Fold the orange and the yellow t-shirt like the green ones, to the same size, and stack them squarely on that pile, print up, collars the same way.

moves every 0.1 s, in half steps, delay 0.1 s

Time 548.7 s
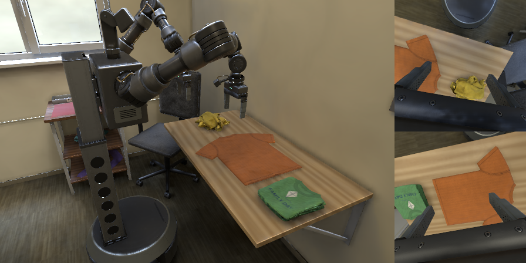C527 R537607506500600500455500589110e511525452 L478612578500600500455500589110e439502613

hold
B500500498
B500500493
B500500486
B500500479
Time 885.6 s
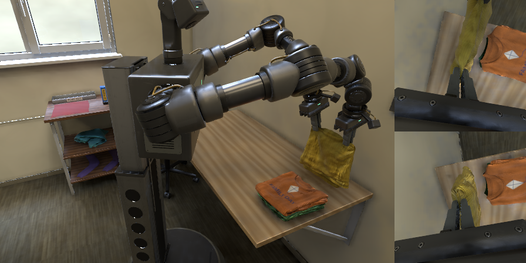C527 R633615448520596517412525459006e565538404 L618616477530595496415525453005e578526533

R473524488503500495500e500492441 L475522487504500492500
R467518483503500495500 L467518483504500494500
R462510481503500495500 L463512483503498495500
R460506481503500495500 L461508483503498495500
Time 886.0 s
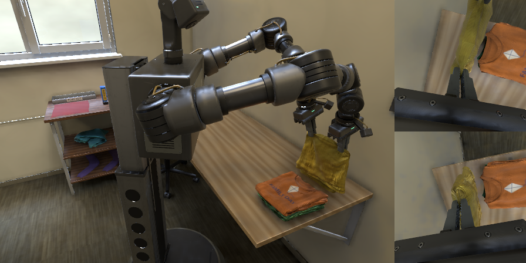C527 R627620445524595519413530460006e565537392 L612620474534594499417530453005e579527529

R461504483503500495500 L461504483
R460504481503500497500 L462502481503500497500
R460504481 L462504481501500497500
R462504481501500497500 L462506481501500497500
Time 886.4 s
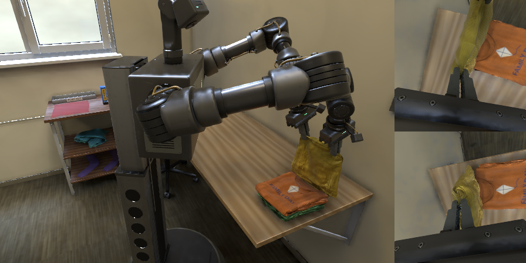C527 R620621442526594520414533460006e563536384 L605621471536593500418532453005e578526525

R463506483 L463506483501500497500
R463508484 L463508484
R463510483 L463510483501500497500
R463514483501500497500 L463514483
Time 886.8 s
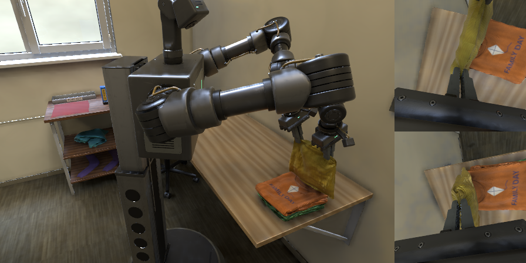C527 R612622438527594521415534460006e562535376 L598622467538593500418533453005e578526519

R464518480 L463516483
R465522482 L463520483e495504459
R463524483 L463524483501500497500
R463528484e495508477 L465528484
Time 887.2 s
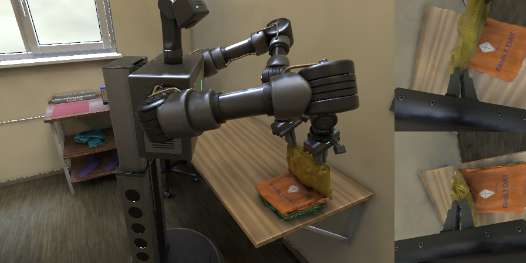C527 R604626434529593521415535461006e560537368 L589627463539592501419535454005e577527509

R465528484502500499500e495510478 L465528484
R468528485 L467528483
R468528485 L468528485
R470530485499500498500 L470530485501498497500
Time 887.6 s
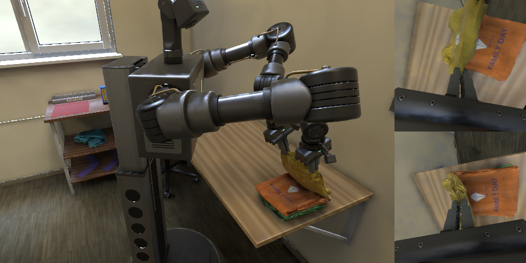C527 R598632431529593522415536461006e560539364 L583632460539592501419535454005e577530503

R470532486 L470532486
R470532486 L470532486
R472532486502500499500 L471532488
R473534488 L473534488
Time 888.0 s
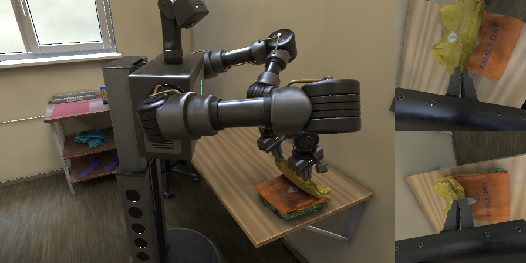C527 R592638428530593522415536461006e559543361 L577638457540592502419536453005e576535494

R473534488501500497500 L473534488
R473534488 L473534488501500497500
R473534488 L475532487
R475532487 L475532487
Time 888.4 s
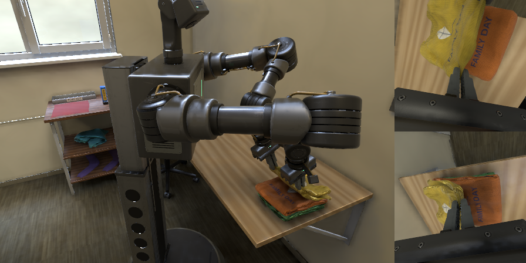C527 R587645425531592523416537461006e559549357 L572645455541591502420537453005e575541487

R475532489e499522492 L475532489
R478530490501500497500e496518489 L478530490499500498500
R480526492e496520489 L480526492
R485522492 L483522493501500497500
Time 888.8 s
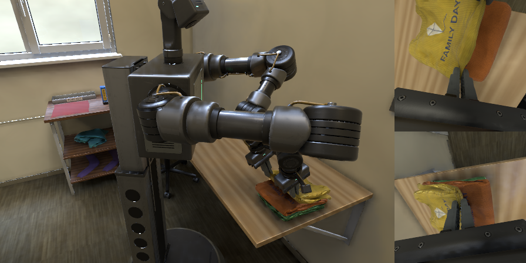C527 R581652423532592523416538461006e558555354 L567652452542591502420538453005e573549478

R489516493 L487516494
R492512496 L492512496
R496506499 L497506499
hold
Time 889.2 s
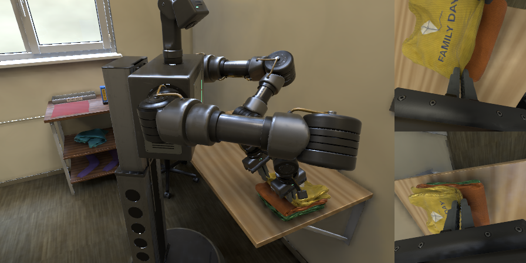C527 R580655422532592523416539461006e558557353 L565655451542591503420539453005e571551476

hold
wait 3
R499498498
hold
hold
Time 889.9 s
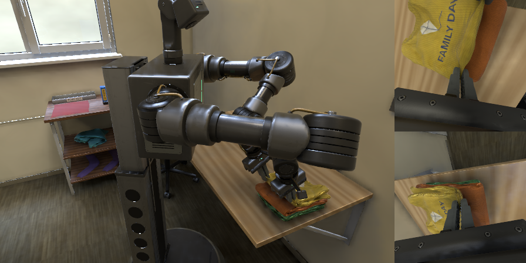C527 R580655422532592523416539461006e558557353 L565655451542591503420539453005e571552475

hold
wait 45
R497502499 L497502499
R496502499 L495502497
R493504498 L493504498
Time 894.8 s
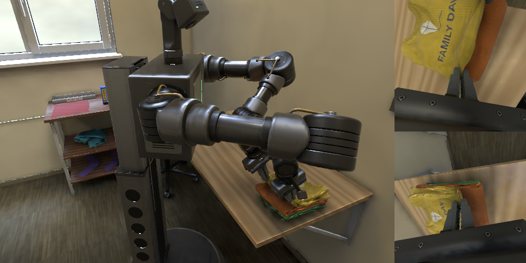C527 R579655421532592523416539461006e558557353 L565655451542591503420539453005e571552475

R491504497 L491504497
R491504497 L491504497
R492504496 L493504498
hold
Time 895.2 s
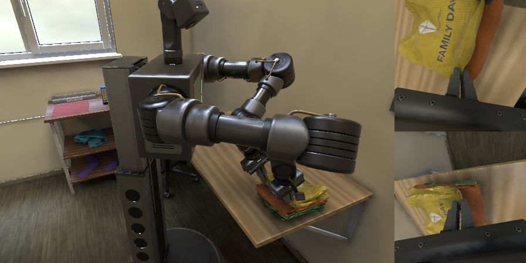C527 R578656421532592523416539461006e557558352 L563656450542591503420539453005e570553473

hold
hold
hold
R500500500499502498527 L499500498500500500527
R500498500
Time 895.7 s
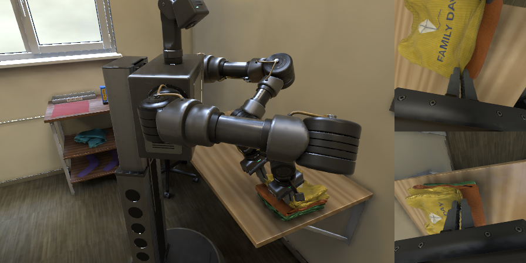C527 R578656421532592523416539461006e557558352 L563656450542591503420539453005e570553473

R500498500500500500500 L500498500
hold
hold
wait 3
R500496500 L498496501
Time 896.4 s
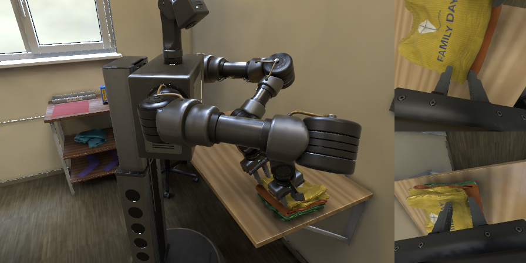C527 R578656421532592523416539462033e557558352 L563656450542591503420539453032e570553473

R498492501 L498492501
R498488501 L497488499499500503500
R497484499499500503500 L497484499
R496480499497500505500 L497480499499500503500
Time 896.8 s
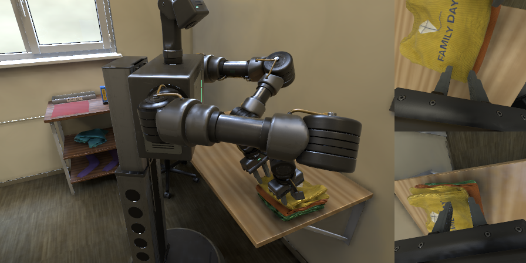C527 R577654420532592523416538462033e557556352 L563654450541591502420537453032e570551474

R493474498497500505500 L495474497497502505500
R493470498496500508500 L493470498496502508500
R492464496496498508500 L492464496496502508500
R492466496497498509500 L493466498496502508500e505462523
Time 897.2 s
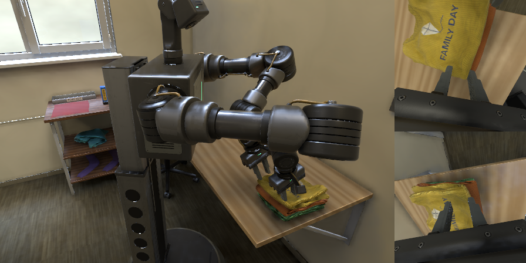C527 R576649420528594521414534461033e557552353 L562649449538592500418534453032e571547477

R495478497 L495478497e502476514
R497492499499500503500 L497492499499500503500
hold
hold
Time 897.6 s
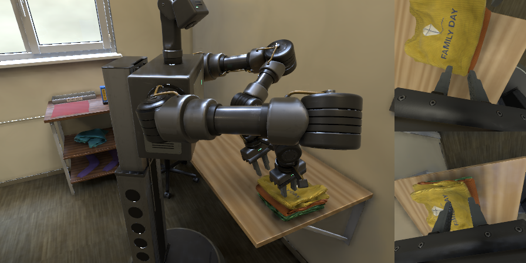C527 R575645419525595520414531460033e557547353 L561645449535594499417531453032e572543480

hold
hold
R501486502498500501540 L499488503501500502540
R501472504497500503540 L498474507500500506540
R504452505496500506540e497448522 L500454513499502509540
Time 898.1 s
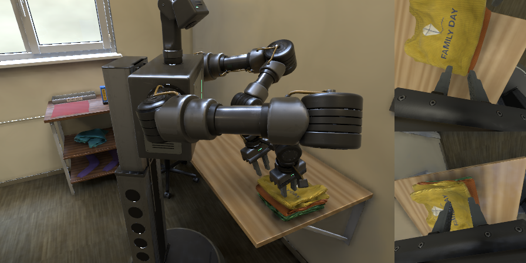C527 R575644419524595519414530460033e557546353 L561644449535594499417530453032e572542481

R507440508494500508540 L500442519497502511540
R512432511493500511540 L501434523498502513540
R513434513493498511540 L502434525499502515540
R517434513492500509535 L504436526499502515535
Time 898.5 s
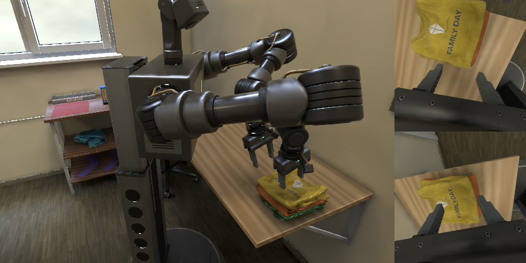C527 R577633421519597516412524459075e556535358 L561633452528596497414523454075e575533492

R522436516494500508500 L507436529500502513500
R526438521494500508500 L509438533502500512500
R528444522494500506500 L509442533502500512500e495456569
R525454519 L509454527501500510500
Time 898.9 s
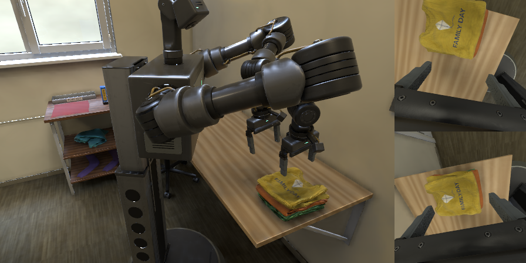C527 R582619425513599511411516457110e554523366 L562619459517598497412514455110e575522511

R519468515497500503500 L508468518500500506500
L505484509
R503496501
R499500498
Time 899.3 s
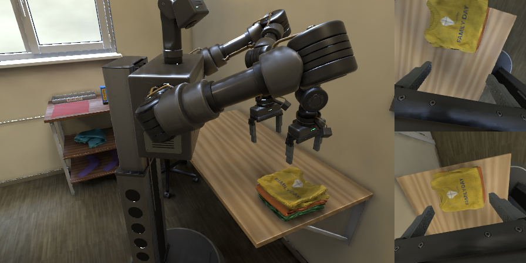C527 R585613428511599509411513457110e554521369 L563613463513599496411510455110e574519516

hold
hold
R510506497502500499460 L505506509500500500460
R518514490503500501460 L512514517498500501460
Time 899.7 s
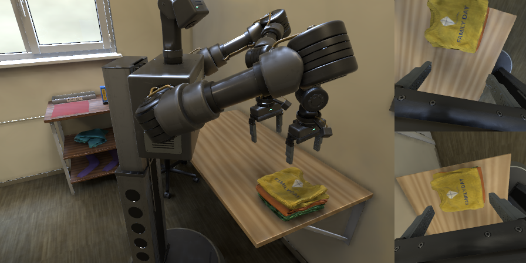C527 R585613427511599509411514457110e554521369 L563613462514599497411511455110e574519516

R529522484504500505460e505518490 L519524527496500501460
R538530481506500504500e507524489 L526534536494502502460
R545542477508500506473 L531544543492502501469
R549550476508498506500 L536552545492500501500
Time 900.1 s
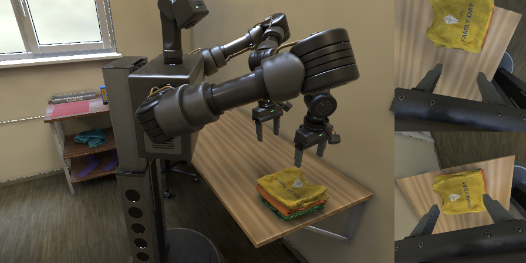C527 R590617425509599512411513457080e555525367 L567618467513599494411509455063e577524523

R549556476509500508500 L536558541492500501500
R544560481509500508500 L536562535492500501500
R537566486509500508500 L538568526490500501500
R533570491508500506500 L538570519489502499500e508568552
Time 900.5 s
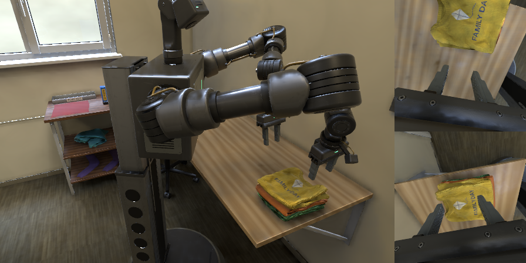C527 R600628420503598518410510458068e559535365 L574629476512599488411506455046e581536537

R530574495508500506500 L535576518489502499500
R526578496506500506500 L531576513489500499500
R520580498506498506500 L526580508490500501500
R515580500506498506500e514562518 L521582506492500501500
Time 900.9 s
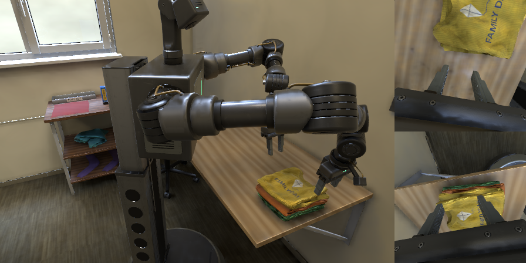C527 R607646419497597523410507458068e564552369 L582646480512597480410502455046e582555549

R511580501505500503500e511556520 L513582502494500500500
R506578504 L508580498
R502570506 L504570494
R498558507 L504560494
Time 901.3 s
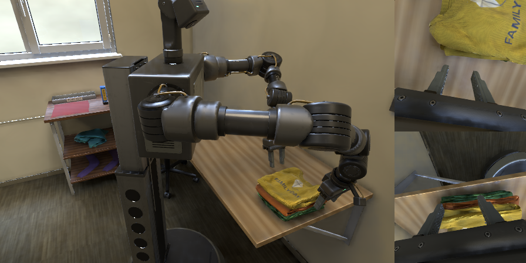C527 R609660419495596526410507457068e565560372 L585661480511597477410500456046e582566550

R498542507 L504544494
R497530505 L503530495
R499516503 L499514496
hold
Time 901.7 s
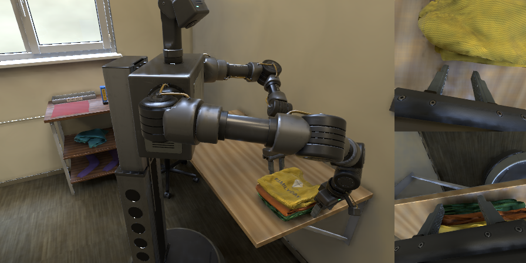C527 R608670420495596526410507457068e566568374 L586671479511597477410500456046e582574549

L500500500
hold
hold
R499496503 L501496496
R498494507 L503494491
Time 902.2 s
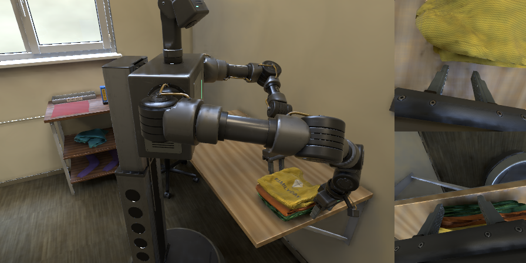C527 R608670420495596526410507458068e566568375 L585672479511597477410500456046e582574549

R495492510 L506492487
R493490511 L506490487
R493490511 L506490487
R494490513 L506490486
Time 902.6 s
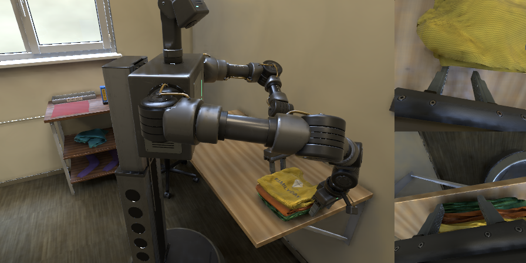C527 R608669422495596526410507457068e566567375 L587671477511597477410500456046e582574547

R495490512 L506490486
R495490512 L506490486
R493490511 L506490487
R493490511 L506490486e505486482
